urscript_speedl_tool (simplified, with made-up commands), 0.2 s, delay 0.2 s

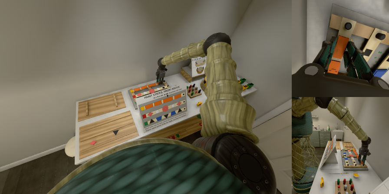R 149 759 855, 0 100 -1, 37 -1 -93, 32. Base. Head -27 50. Camera 819, 0 76 65, 100 0 0

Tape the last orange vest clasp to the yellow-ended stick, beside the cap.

speedl(in_tool([-0.002, 0.002, -0.017, 0.00, 0.00, 0.00]), a=5)
rq_move(166)
set_base([0.000, 0.000, 0.00])
set_head([0.00, 0.00])
